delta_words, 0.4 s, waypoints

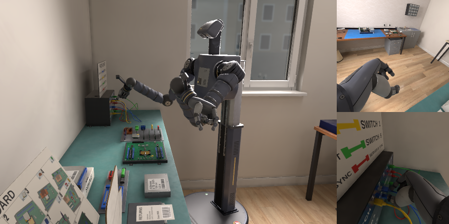R -391 404 1959, -58 81 2, -1 -3 100, 5, tips 15 33 124, 15 61 126, 7 44 74, -10 40 66, -22 39 59. L 147 291 917, -1 74 -67, -100 1 2, 17, tips 15 -24 124, 15 -70 125, 6 -43 74, -10 -40 66, -22 -39 59. Base. Camera 577, 0 25 97, 100 -1 0

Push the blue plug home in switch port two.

R near 1 close 5t500506500i501491499m500500500r500500499l501500500 L right 0 open 1t500501500i500500500m500500500r500500500l500500499
